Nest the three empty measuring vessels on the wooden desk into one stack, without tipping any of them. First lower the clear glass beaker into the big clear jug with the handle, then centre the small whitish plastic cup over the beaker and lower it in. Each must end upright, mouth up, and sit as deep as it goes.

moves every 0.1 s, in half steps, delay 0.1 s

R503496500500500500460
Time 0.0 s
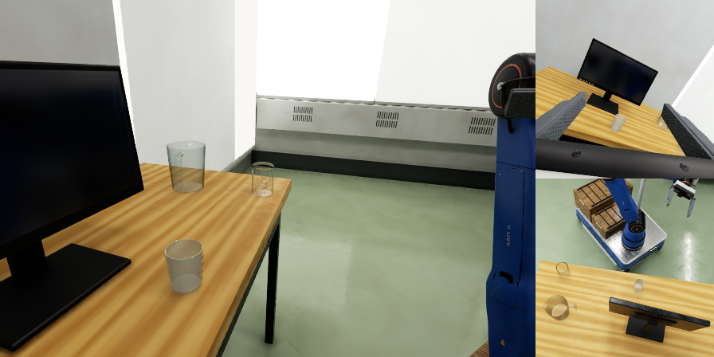C520 R544509303408507540536469588128

R499500514500504497460
R492508538496512492460
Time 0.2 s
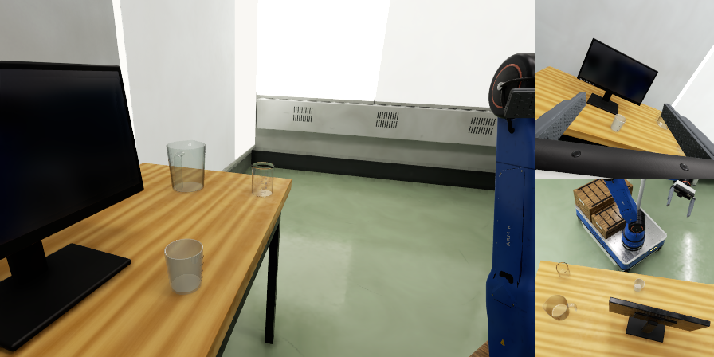C520 R543509304409508541536469588128

R486514567494520488500
R480520587490528483460
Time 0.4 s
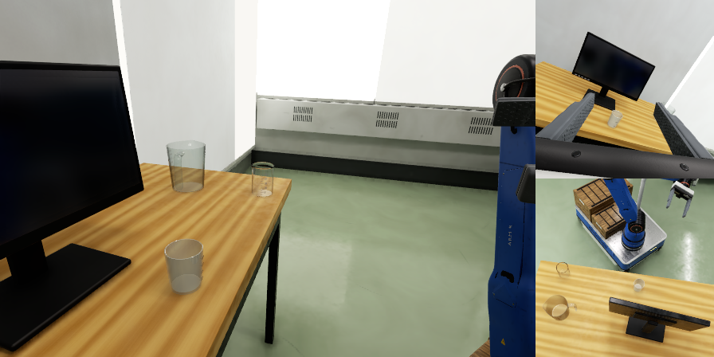C520 R541511311412512547541469586088

R479524596489530482460
R481522590487530483460
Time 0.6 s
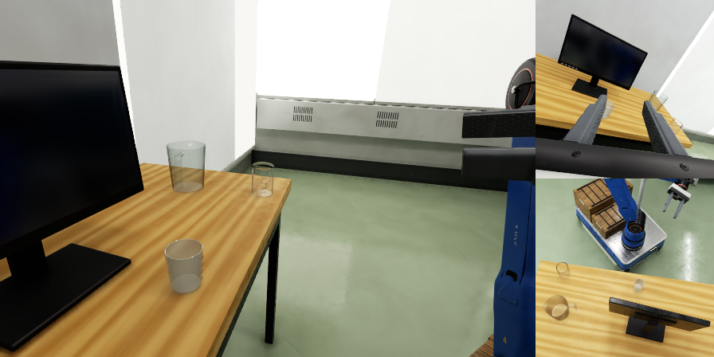C520 R539514321419520555548469582048

R484520585486528485466
R484520580488524486500
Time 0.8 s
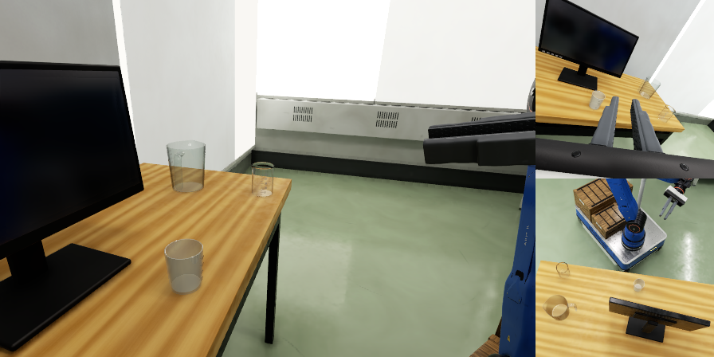C520 R537516330427527562555470578014

R483518577487522488500
R486518574487522488500
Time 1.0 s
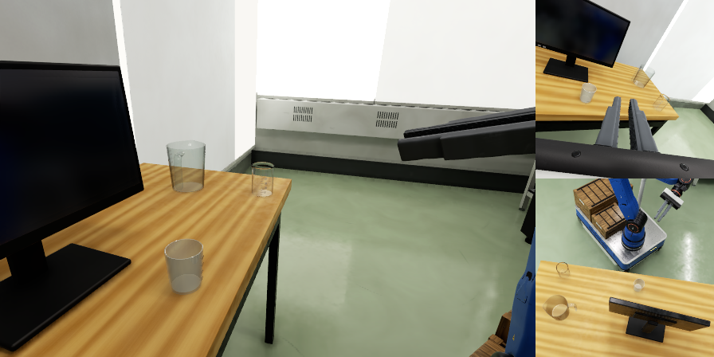C520 R535519339433534567560471575014

R485518571487522491500
R484518570487520491500
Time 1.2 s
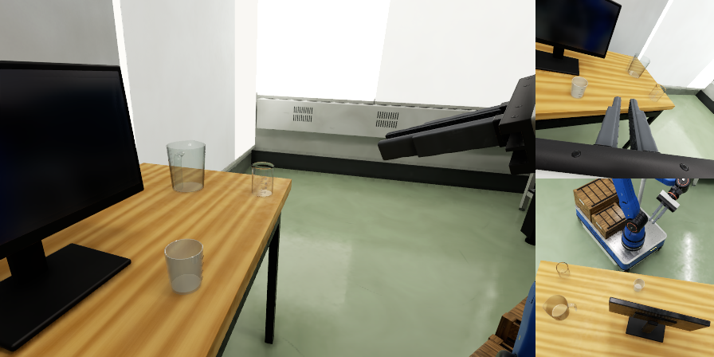C520 R533520345439538569564472572014

R485516568487518491500
R485516568486518492500
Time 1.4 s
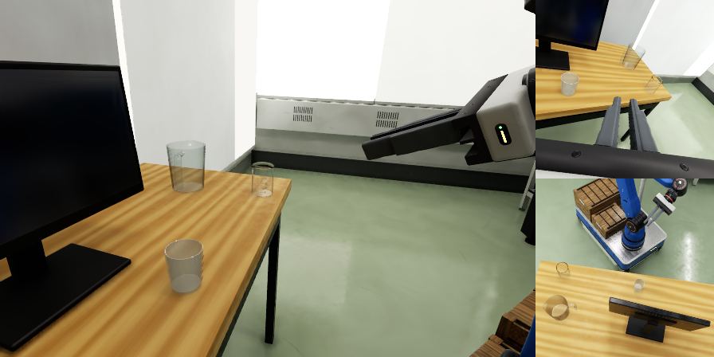C520 R531523352445544571568473568014

R485516568485518494500
R484516570485516494500
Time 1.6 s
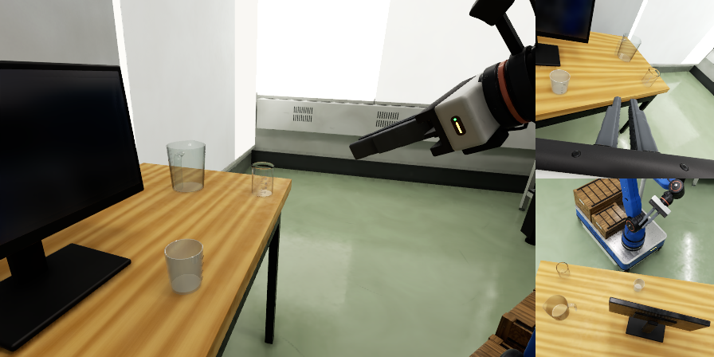C520 R529525362453550572573475564014

R483516567485514494500
R483516567485514494500
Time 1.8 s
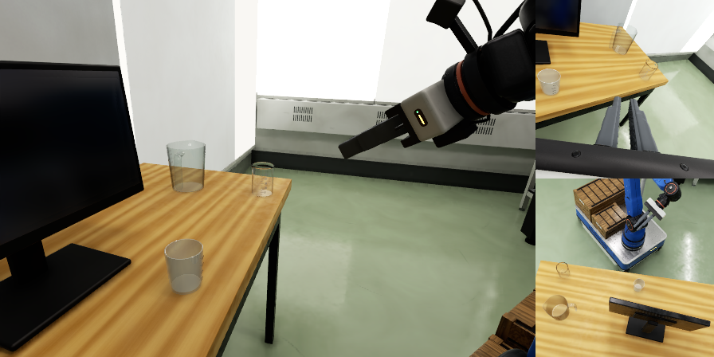C520 R528527367457555572575476562014

R482516569485514494500
R480516572485512497500
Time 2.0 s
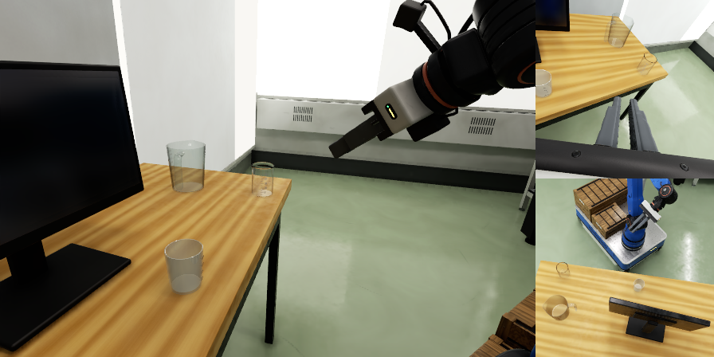C520 R525529376463561570578479559014

R480516572485512497500
R480518575482512497500
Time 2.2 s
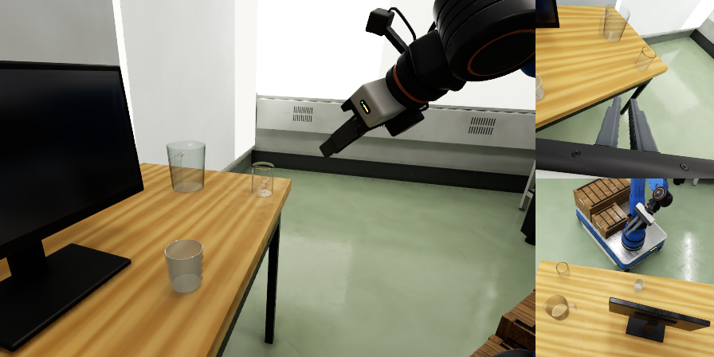C520 R523531384467566568580481557014

R475520578481510496500
R474520583481510496500
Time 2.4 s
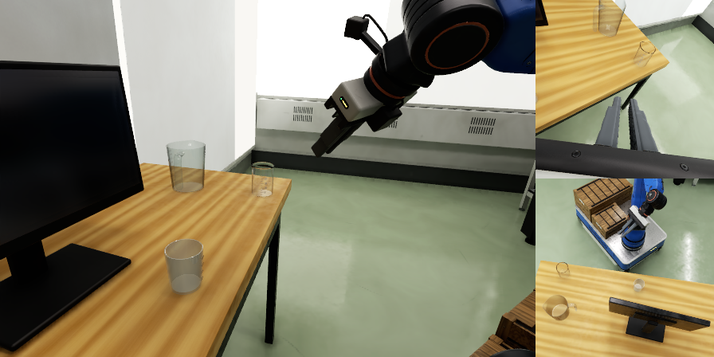C520 R521534392471571564582484555014

R472520589480510497500
R471522593478510499500
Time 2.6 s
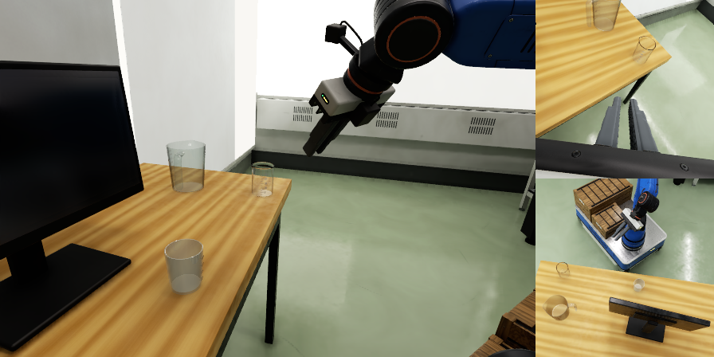C520 R519536399474575561583486554014

R470522595478510499500
R467522595478508499500
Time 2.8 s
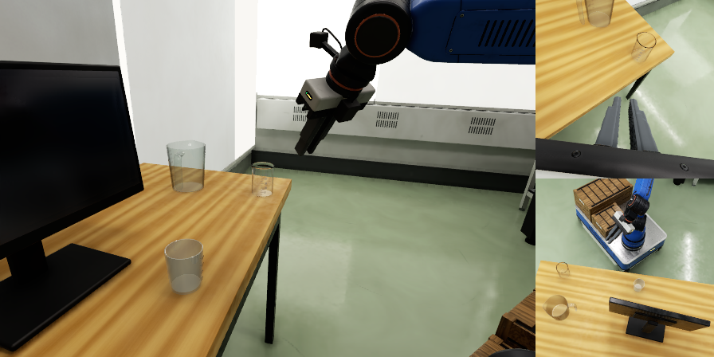C520 R515539411476581553586491551014

R467524595478506499500
R469522596480506500500
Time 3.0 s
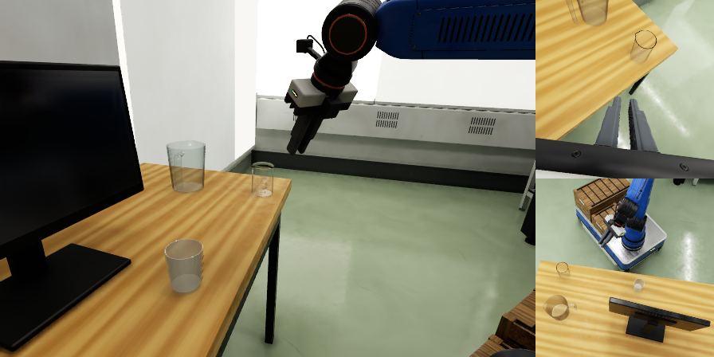C520 R512541419478585548586494550014

R469520596482508501500
R470518592487508501500
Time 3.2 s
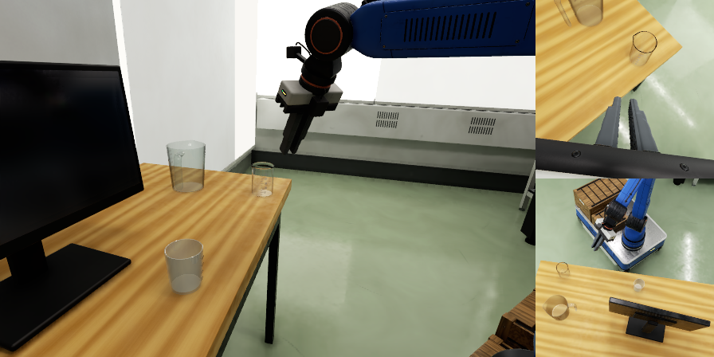C520 R508545432479589540588499548014

R474516583496508499500
R483510560
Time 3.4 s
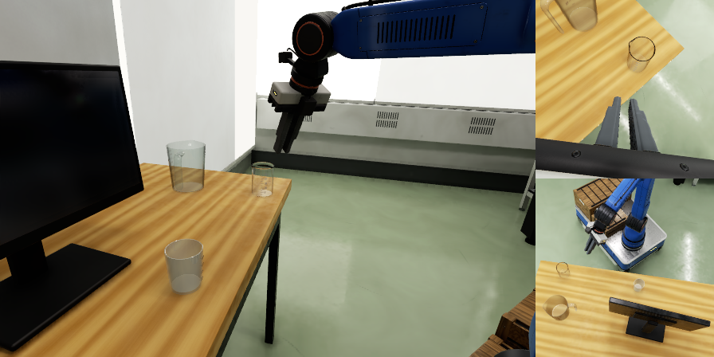C520 R505546439480590538589500546014

R493502530
hold
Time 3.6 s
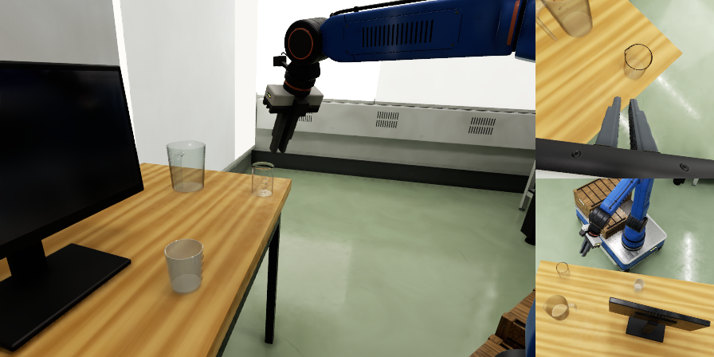C520 R504548445481590539589500545014

hold
hold
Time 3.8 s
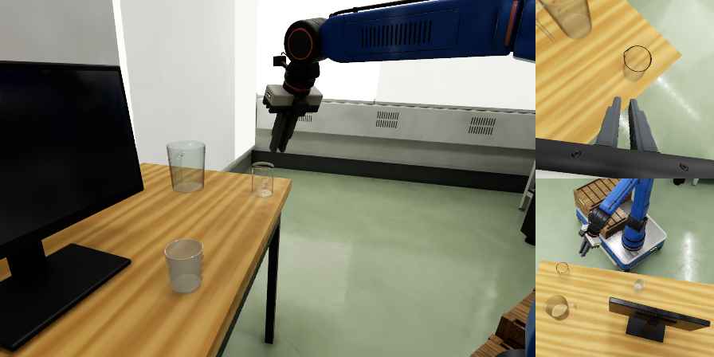C520 R504548445481590539589500545014

hold
R503496500
R504494498
R504492498
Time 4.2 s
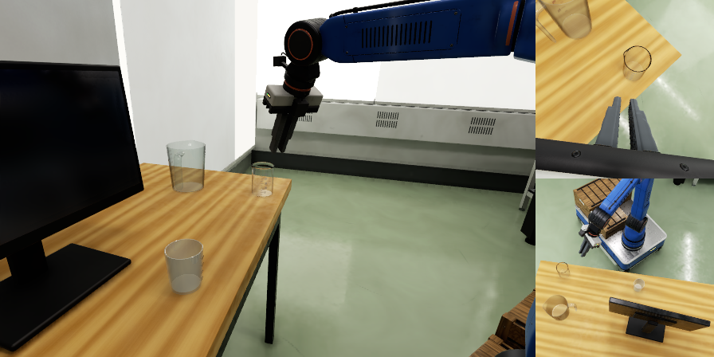C520 R504548445481590539589500545014

hold
hold
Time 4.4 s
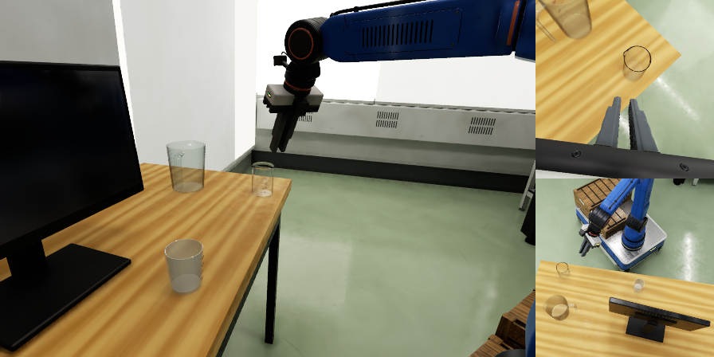C520 R504547444481590539589500545014

R495506526499502502500
R486518557
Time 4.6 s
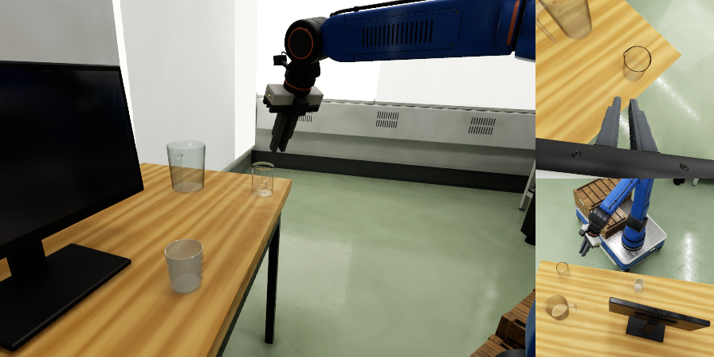C520 R503548446480590539590500544014

R476530579
R475532588502502501500
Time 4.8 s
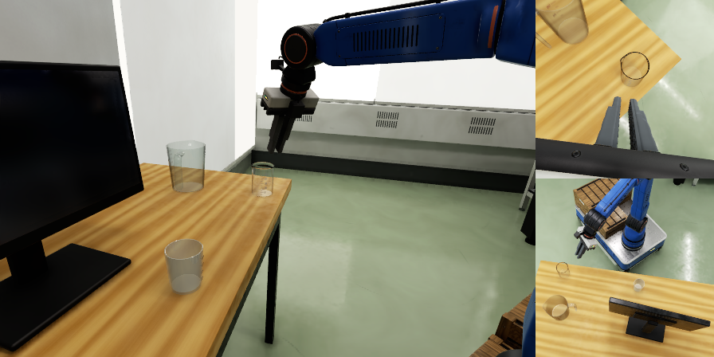C520 R501551455481590539590500544014

R475538591
R476540584
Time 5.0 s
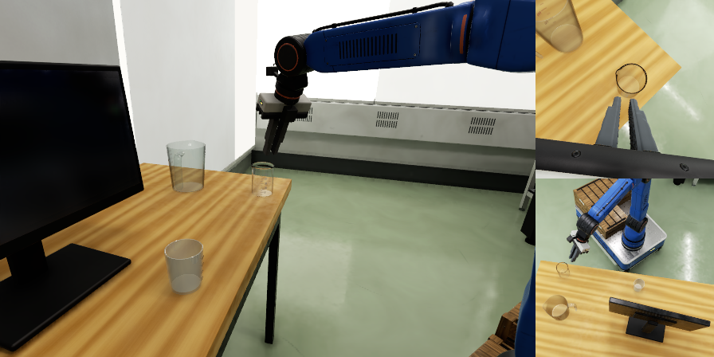C520 R498556464481590539590501543014

R483538564
R489532542
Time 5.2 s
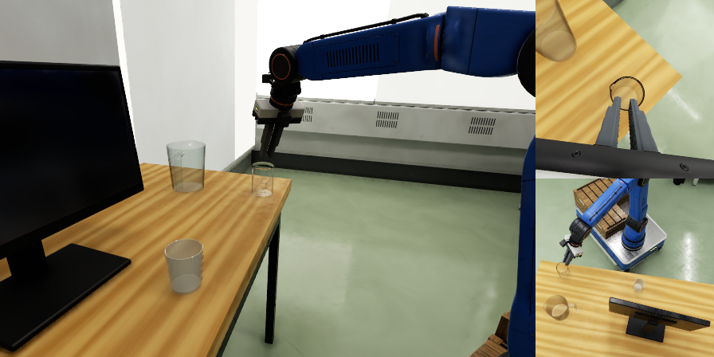C520 R496561472481590539590500543014

R496516519
hold
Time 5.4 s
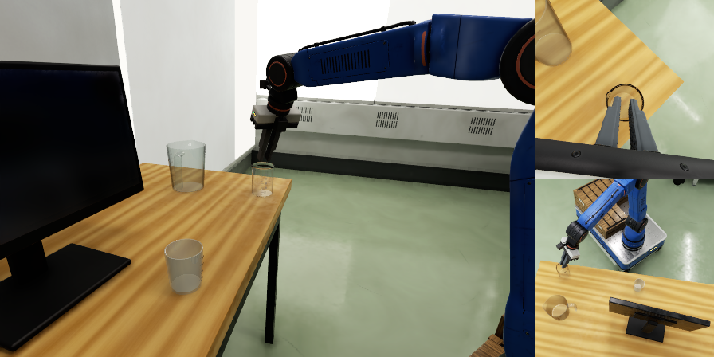C520 R495563474481590539590500543014

R503496500
hold
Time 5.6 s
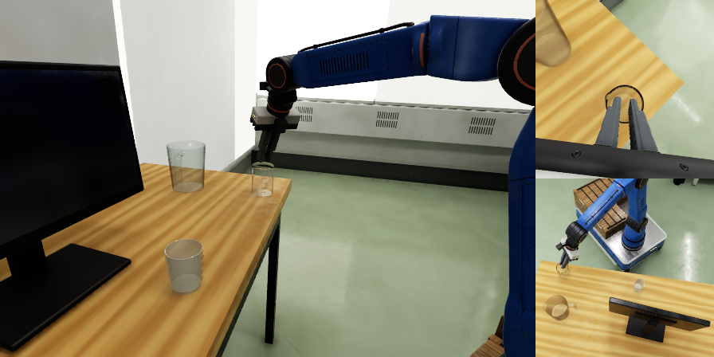C520 R495563474481590540590500543014

R502496501
hold
hold
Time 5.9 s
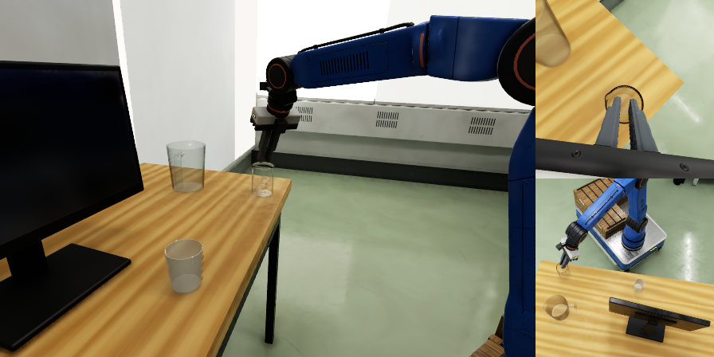C520 R495563475481590540590500543014

R502494501
hold
hold
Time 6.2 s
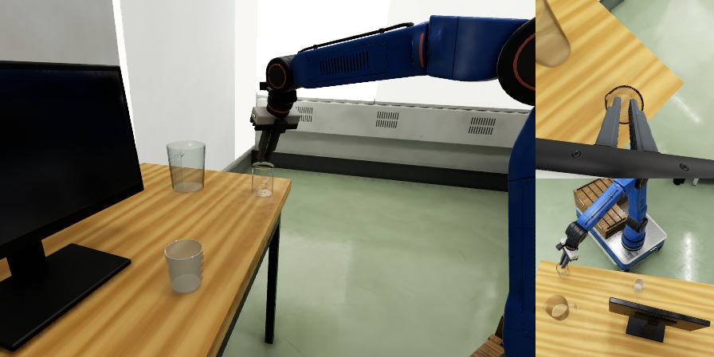C520 R495563475481590540590500543014

hold
R502508501
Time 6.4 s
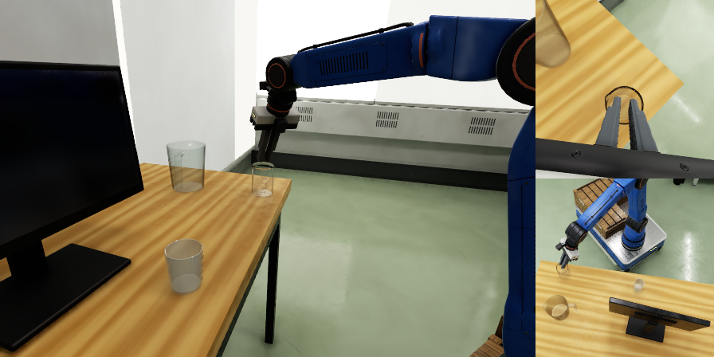C520 R495563475481590540590500543014

R502520504
R500530507
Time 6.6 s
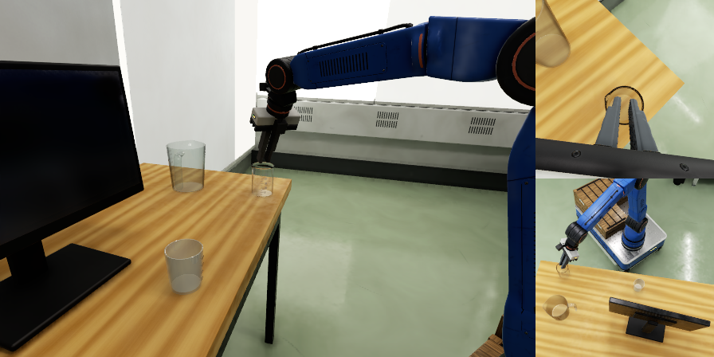C520 R494566475481590540590500543014

R500532507
R501528506
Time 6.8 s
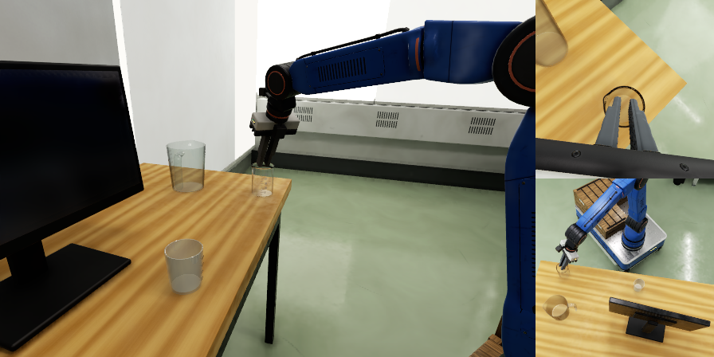C520 R494569476481590540590500543014

R500518503500500500528
R502508501
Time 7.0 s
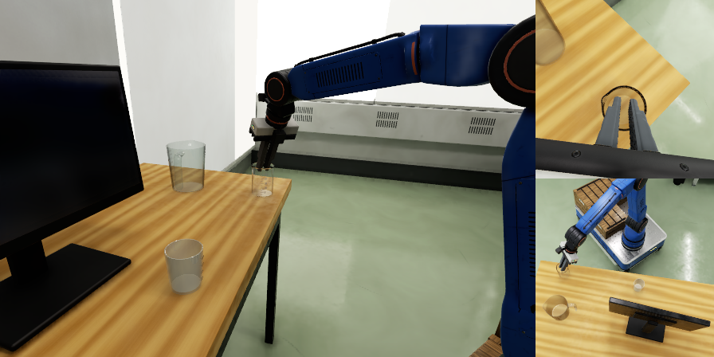C520 R494572477481590540590500543014

R502504501
hold
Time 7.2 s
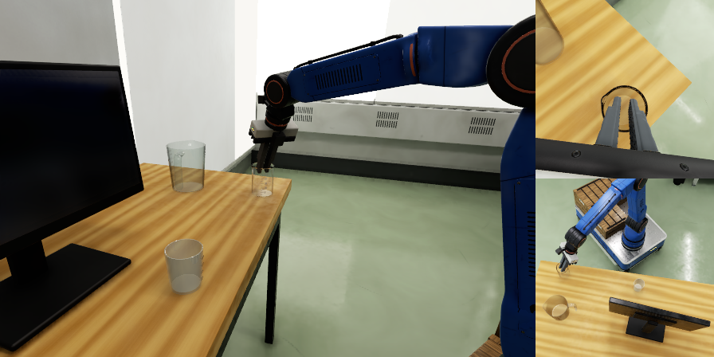C520 R494573477481590540590500543014

hold
hold
hold
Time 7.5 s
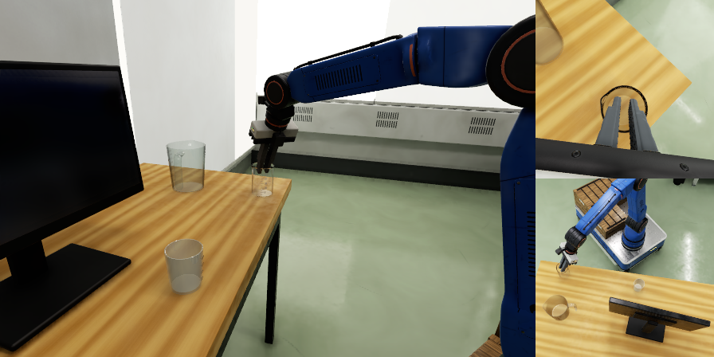C520 R494573477481590540590500543014

hold
hold
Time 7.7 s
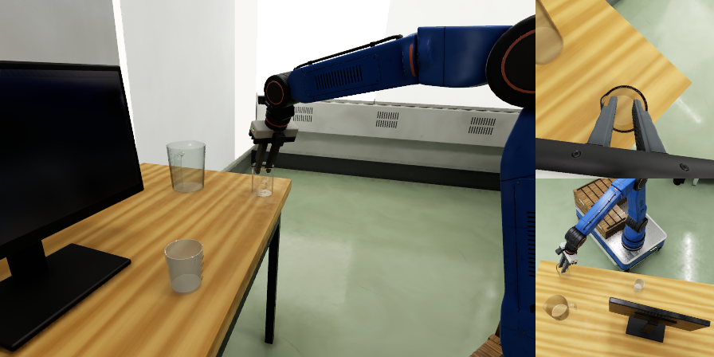C520 R494573477481590540590500543034

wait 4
R504496498
hold
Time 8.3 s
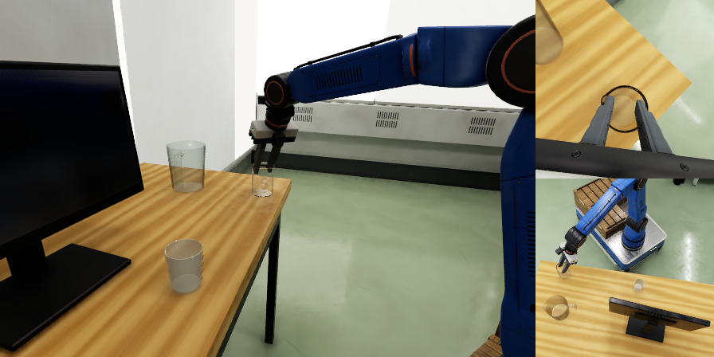C520 R494573477481590540590500543036

hold
hold
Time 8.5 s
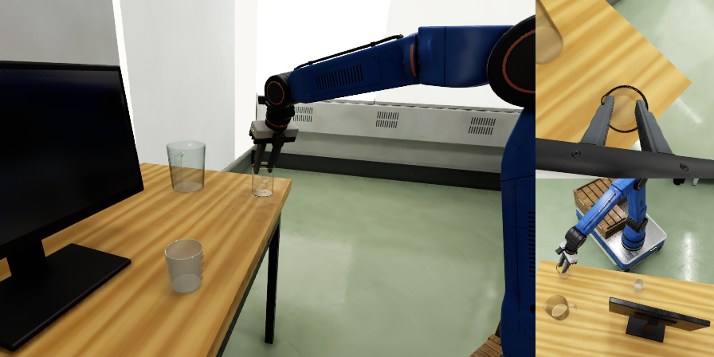C520 R494573477481590540590500543036

R501476498
R498452499500498500500
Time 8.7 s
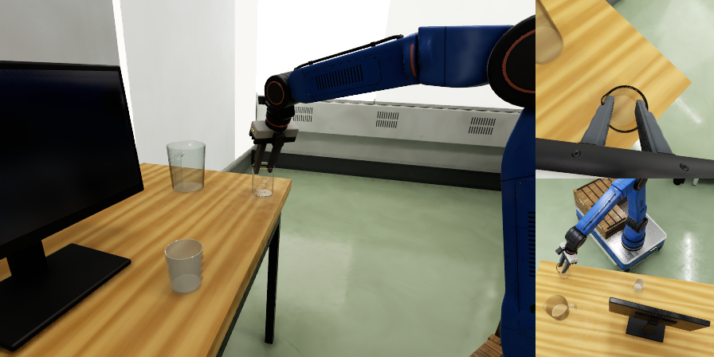C520 R494573477481590540590500543036

R493426500500496500500
R486410502500494500500
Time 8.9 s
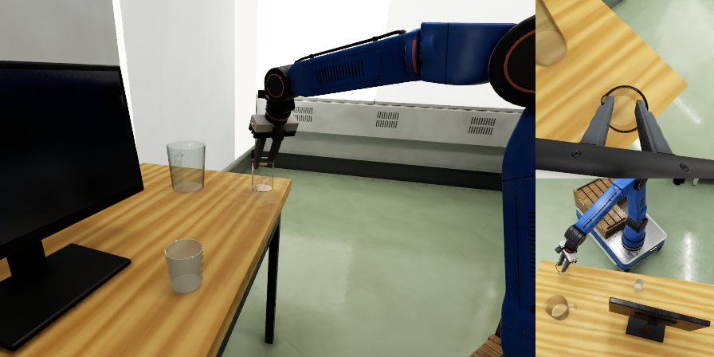C520 R493565477480590539590500544036

R473400503500492500500
R459400505500492500500
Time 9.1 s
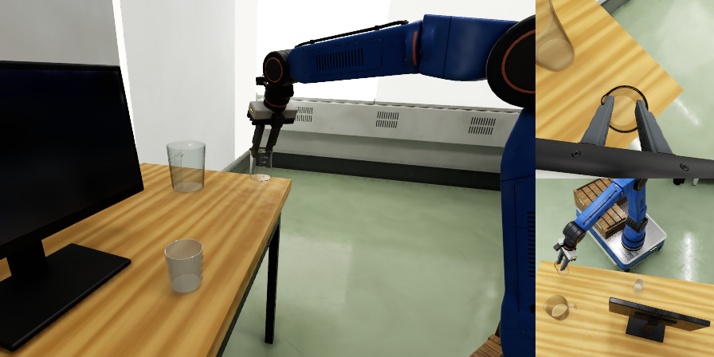C520 R491555477479590539588500547036

R444408506500492500500
R431418506502492501500
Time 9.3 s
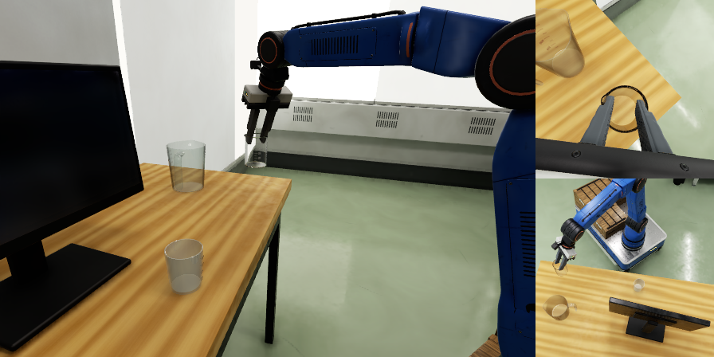C520 R487547477479590538587500549036

R418428507502492501500
R411440509502492501500
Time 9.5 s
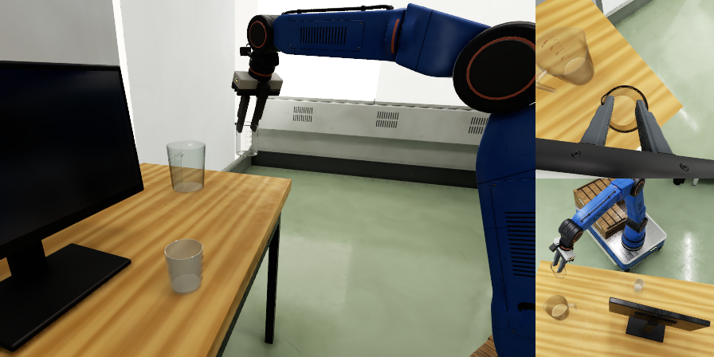C520 R476538478478590538585499552036

R404454509499492502500
R400462508500492503500
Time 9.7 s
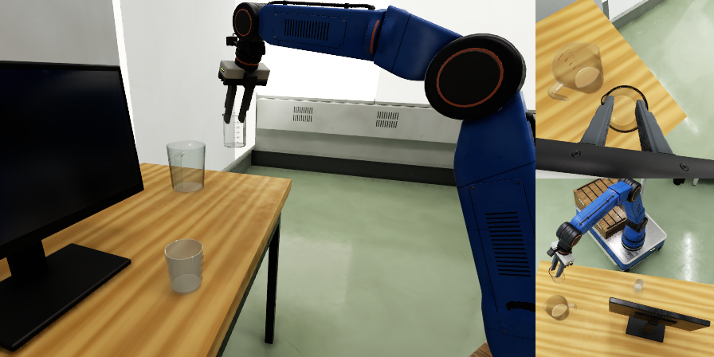C520 R469534479477590537584499554036

R398472510502492501500
R401480509502492501500
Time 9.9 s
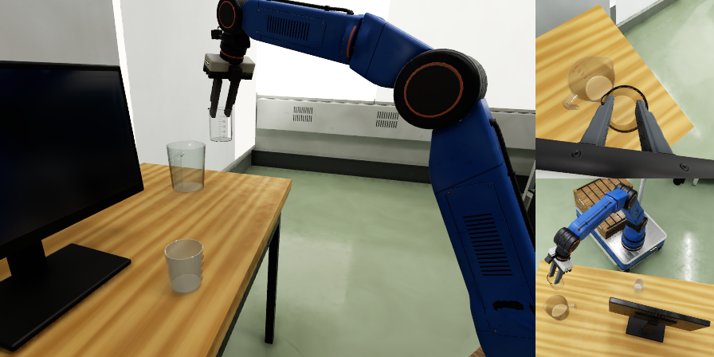C520 R458531480476590536583500556036

R416488510
R435494507
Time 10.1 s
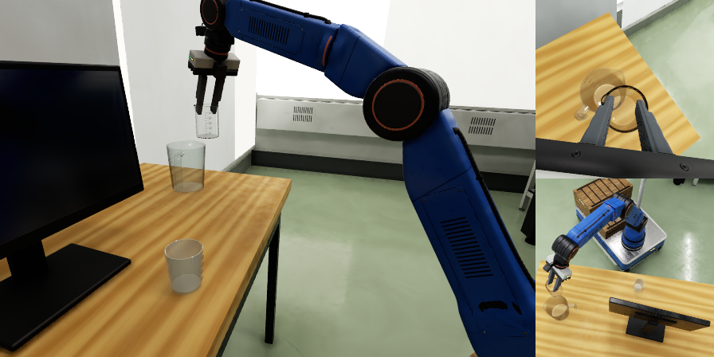C520 R446529482475590536581500558036

R465494504
hold
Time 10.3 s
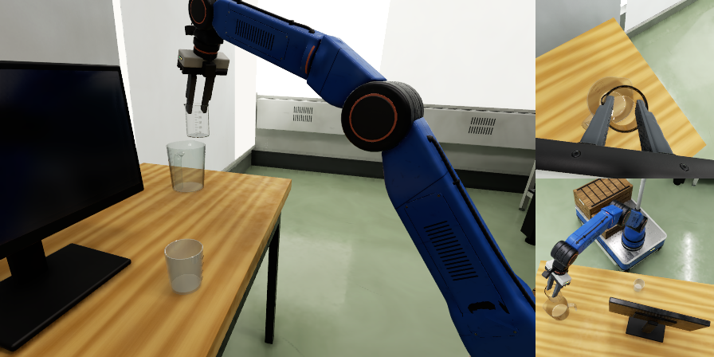C520 R441529482475590536581500558036

R501494498
hold
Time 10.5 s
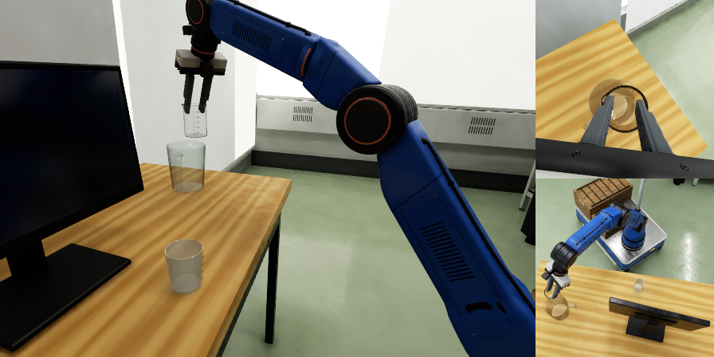C520 R441529482474590536581500558036

hold
hold
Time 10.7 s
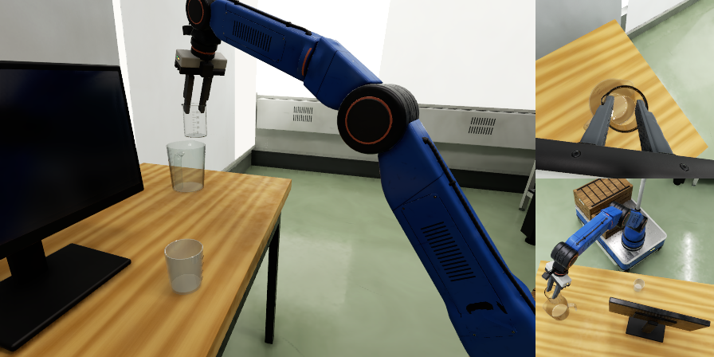C520 R441529482474590536581500558036

R489500502
R473510503
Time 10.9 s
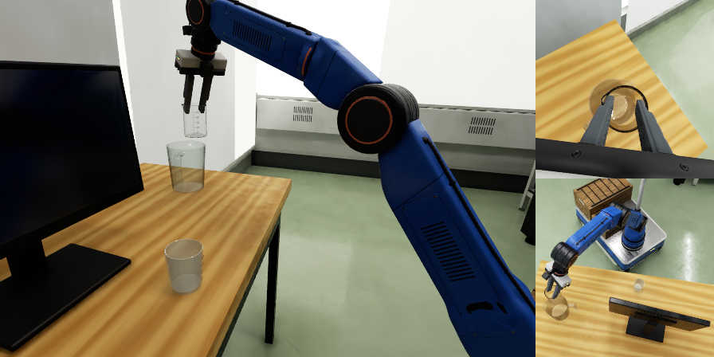C520 R440529482474590536581500558037

R463530503
R466546502
